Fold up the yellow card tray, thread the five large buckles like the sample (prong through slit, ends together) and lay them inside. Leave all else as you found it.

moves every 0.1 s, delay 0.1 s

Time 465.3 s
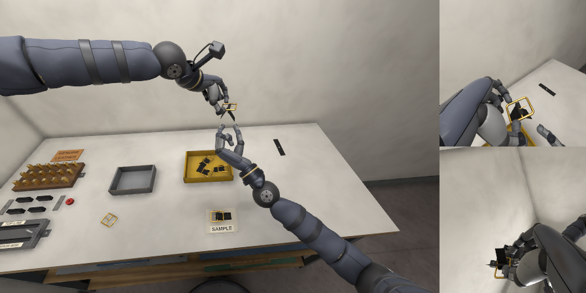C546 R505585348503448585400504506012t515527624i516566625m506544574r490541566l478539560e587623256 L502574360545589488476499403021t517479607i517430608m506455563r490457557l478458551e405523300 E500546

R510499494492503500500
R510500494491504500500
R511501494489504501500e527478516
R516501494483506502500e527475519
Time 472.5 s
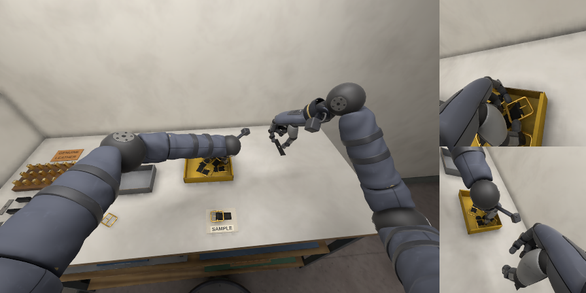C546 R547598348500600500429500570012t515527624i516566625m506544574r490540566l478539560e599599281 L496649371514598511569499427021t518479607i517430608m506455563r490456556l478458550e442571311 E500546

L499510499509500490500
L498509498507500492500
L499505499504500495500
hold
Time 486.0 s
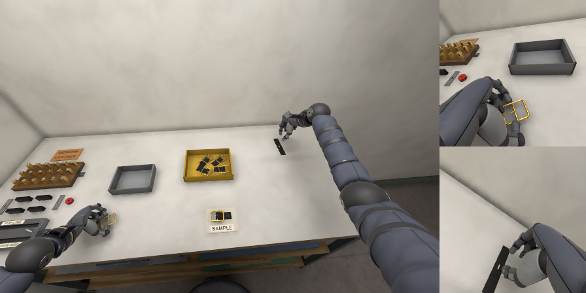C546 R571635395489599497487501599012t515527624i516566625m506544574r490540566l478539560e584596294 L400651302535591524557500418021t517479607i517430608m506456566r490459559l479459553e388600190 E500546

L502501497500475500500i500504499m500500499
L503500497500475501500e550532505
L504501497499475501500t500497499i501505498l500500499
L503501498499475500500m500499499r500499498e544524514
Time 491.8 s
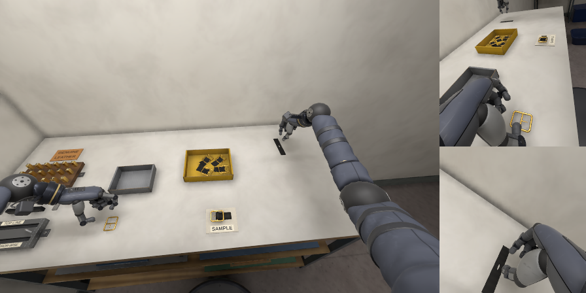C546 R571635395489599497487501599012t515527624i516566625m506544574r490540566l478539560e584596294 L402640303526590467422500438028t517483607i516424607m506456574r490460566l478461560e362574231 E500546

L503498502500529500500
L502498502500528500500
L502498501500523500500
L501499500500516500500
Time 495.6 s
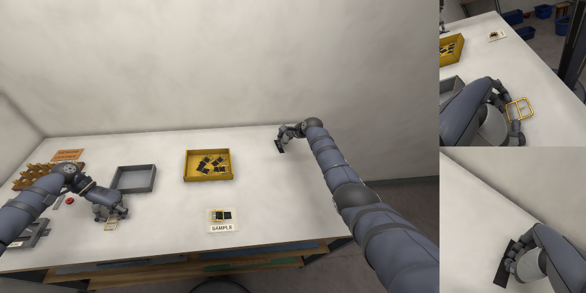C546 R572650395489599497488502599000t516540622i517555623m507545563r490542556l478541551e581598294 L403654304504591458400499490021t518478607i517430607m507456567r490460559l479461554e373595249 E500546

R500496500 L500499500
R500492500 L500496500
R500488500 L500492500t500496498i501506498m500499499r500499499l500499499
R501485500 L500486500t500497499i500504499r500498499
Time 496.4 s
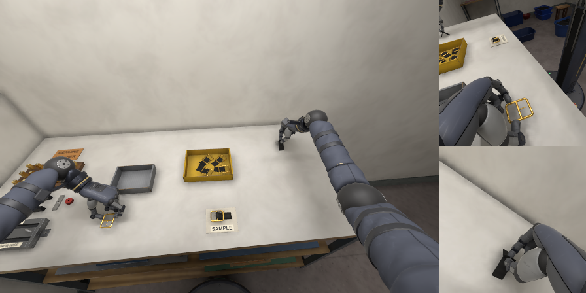C546 R572641395489599497488502599000t516540622i516555623m507545563r490543556l478541551e583597294 L403646303504591458400499490021t517479607i517430608m507456565r490458557l478459552e371591248 E500546

L500496500
hold
R500500500
hold
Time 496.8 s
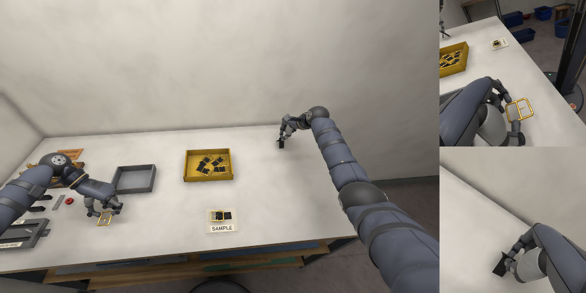C546 R572638395489599497488502599000t516540622i516555623m507545563r490543556l478541551e583596294 L403642303504591458400499490021t517479607i517430608m507456566r490458559l479459553e370590247 E500546

hold
hold
hold
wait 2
R499489498501497500500 L505489503500496500500
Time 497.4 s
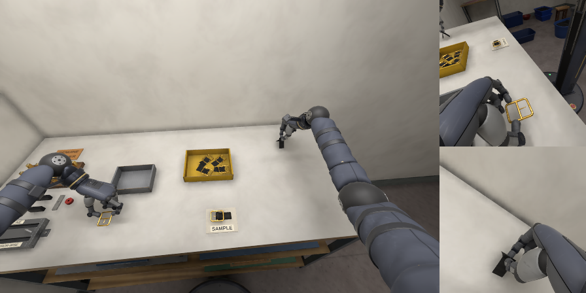C546 R572638395489599497488502599000t516540622i516555623m507545563r490543556l478541551e583596294 L403642303504591458400499490021t517479607i517430608m507456566r490458559l479459553e370590247 E500546

R496477496503494500500 L511476508500490500500
R491464492504490500500 L523466516500486500500
R485456487505487500500 L533462522500484500500
R482453485506485500500 L540462526500483500500e503498514
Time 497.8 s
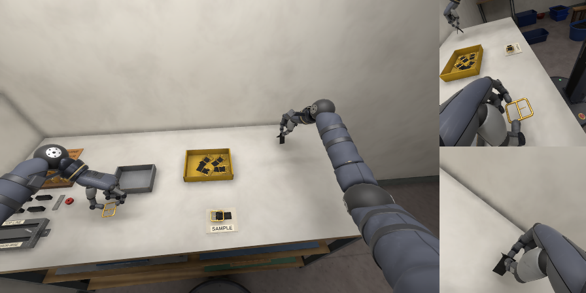C546 R569626393489599500477497597000t516540622i516555623m507545563r490543556l478541551e586596293 L410632308510591459403499475021t517479607i517430608m507456566r490458559l479459553e369588248 E500546

R479456483505485501500 L542464528499483500500i500504499
R477457482505485501500 L543466528499484500500
R476457481505485502500 L543467528499484500500i500503499
R475457481505485502500 L544468529500484500500
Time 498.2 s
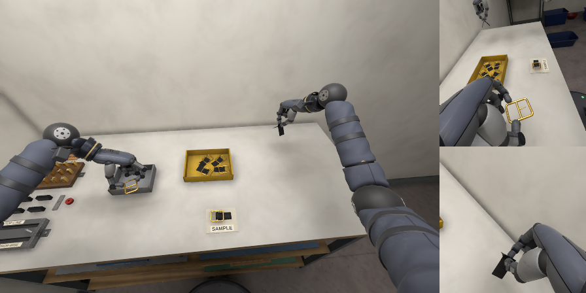C546 R560607385488599507456489589000t516540622i516555623m507545563r490543556l478541551e590595291 L429616320519590461412498452021t517479607i517430608m507456566r490458559l479459553e372589255 E500546

R474458480505485502500 L545469528500485500500i500504499
R473460480505485503500 L546469528500485500500t501497498r499500499
R473460480505485504500 L546470528500485500500t501496498i501505498m500500499l500500499
R472461480505485504500 L546470528500485499500t500497498
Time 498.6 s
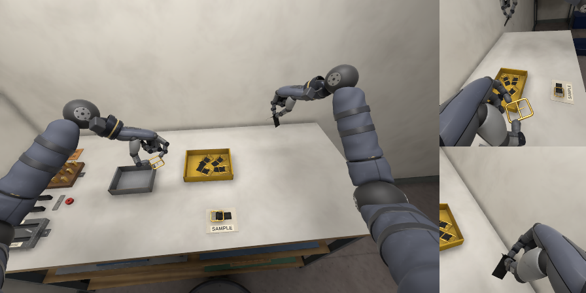C546 R548589377483598512438480576000t516540622i516555623m507545563r490543556l478541551e590593292 L449603333527590466425498434021t518478607i517429608m507456566r490458559l479459553e379590270 E500546

R471462480505485503500 L546471527500484500500m500500498r500499499
R469463480505485504500 L547472527500484500500t499496498i501506498m500499498r500499498l500500499
R468463480505484504500 L548472527500484499500t499495498m500499498
R467465481504484505500 L548472527499484499500i501507497l500499499
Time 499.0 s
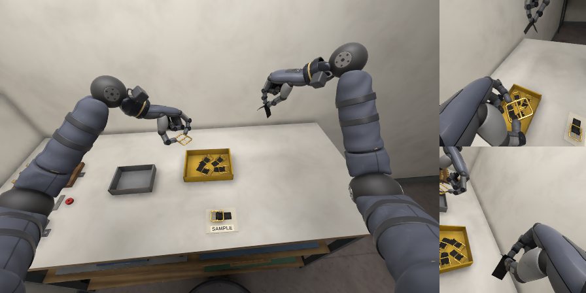C546 R535573368475596515424471559000t516540622i516555623m507545563r490543556l478541551e588589296 L469590345534590473442497418021t518478607i517429608m507455564r490458557l478459552e391588286 E500546

R466466482504483505500 L549473525499484500500m500500499r500499499
R463469483504482506500 L550475524500483500500
R462473485504482506500 L550477521500483500500i501507498
R466483491503485506500 L542483514500485500500
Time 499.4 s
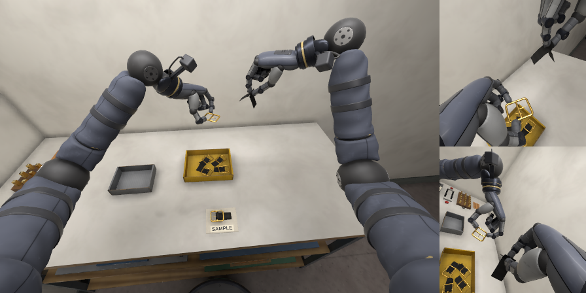C546 R519558360464592513415462535000t516540622i516555623m507545563r490543556l478541551e580584302 L491578357540590481464496407021t517478607i517429608m507455563r490457556l478458551e408581300 E500546

R474493497502489505500 L531489507500487500500
R485498500501494503500 L516495502500492499500t500496499i501506498l500500499
L505499500t500498499i501504498l501500500
Lm500501502r500501501l501501501
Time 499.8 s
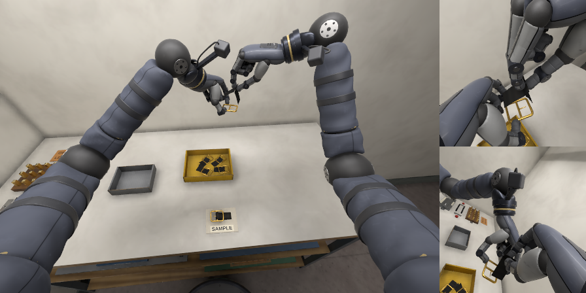C546 R510555359457590510413456522000t516540622i516555623m507545563r490543556l478541551e573581305 L502574360543589487478496402021t517478607i517430608m507455563r490457556l478458551e420576306 E500546

Lm500501503r500501502l501501502
Li500504499r500501503
Lm500500502l500501502
hold
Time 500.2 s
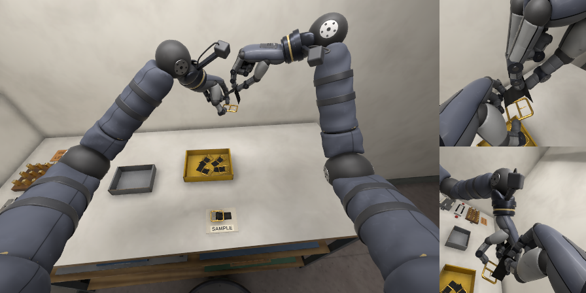C546 R510555359457590510413456522000t516540622i516555623m507545563r490543556l478541551e573582305 L503574360543589487478496402021t518478607i517429608m507456566r490458559l479459553e420577307 E500546

hold
R501501499500499502500
R502503499500497506500
R503504499500496509500
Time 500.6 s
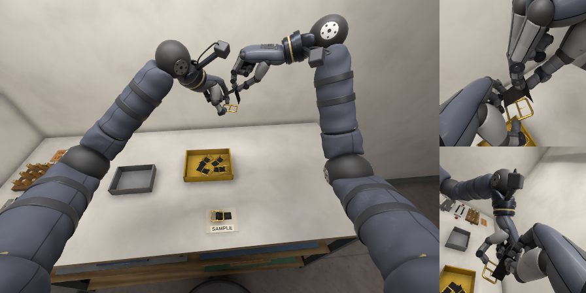C546 R510555359455589509414454521000t516540622i516555623m507545563r490543556l478541551e573582305 L503574360543589487478496403021t518478607i517429608m507456567r490458559l478460554e420577307 E500546

R504504499499496510500
R503504500499497510500
R502504500499497510500
R501505500499497510500
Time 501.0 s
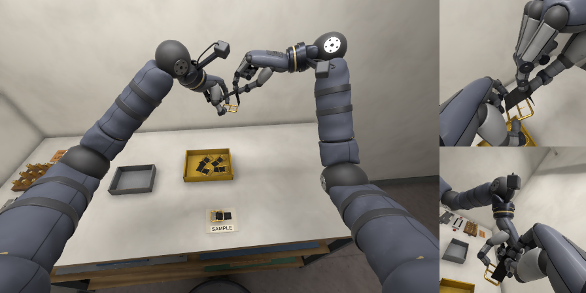C546 R511557359442581506421442517000t516540622i516555623m507545563r490543556l478541551e572588303 L502574360543589487478496403021t518478607i517429608m507456567r490458559l478460554e420577306 E500546

R501506500499497511500
R501504500499498508500
hold
hold
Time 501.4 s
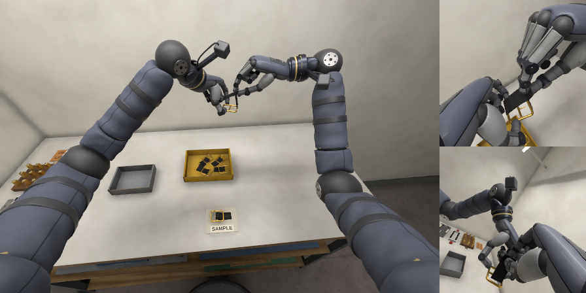C546 R511558359432573503428432515000t516540622i516555623m507545563r490543556l478541551e570593300 L502574360543589487478496403021t518478607i517429608m507456567r490458559l478460554e420577306 E500546

hold
hold
R499502501499502502500
R499504501499503503500
R499505501 L500500500
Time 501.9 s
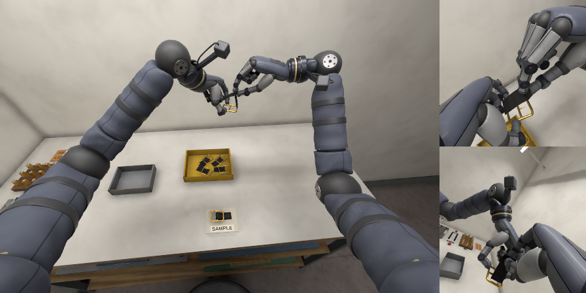C546 R510559359430572503430431517000t516540622i516555623m507545563r490543556l478541551e570594300 L503574360543589487478496403021t518478607i517429608m507456567r490458559l478460554e420577306 E500546

R499505500500501501500
R500506500500500501500
R501505499500500501500
R501503500
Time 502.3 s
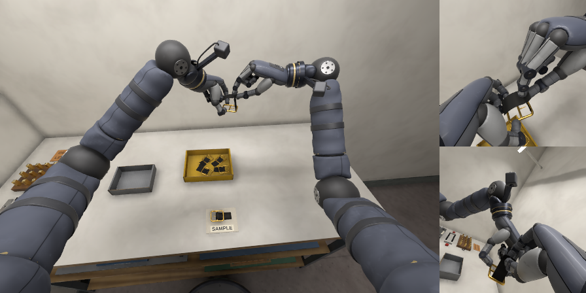C546 R510561359429571504431430518000t516540622i516555623m507545563r490543556l478541551e570596298 L503574360543589487478496403021t518478607i517429608m507456567r490458559l478460554e420577306 E500546

R500501500
hold
hold
hold
R503501499501500501500
